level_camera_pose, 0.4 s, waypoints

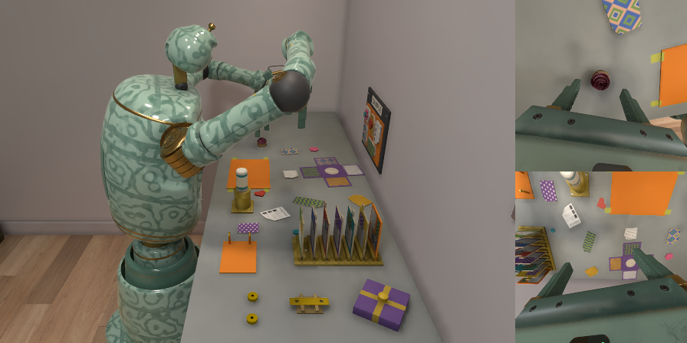R 111 438 1162, 0 100 0, -24 0 97, 110. L 14 646 1559, 2 100 -1, -47 0 -88, 72. Base. Camera 713, 0 47 88, 100 1 0
R528609540500600500476500597110 L504662640502600499453500412072 B500500500

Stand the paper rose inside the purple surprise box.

L503674640502600499453500412072
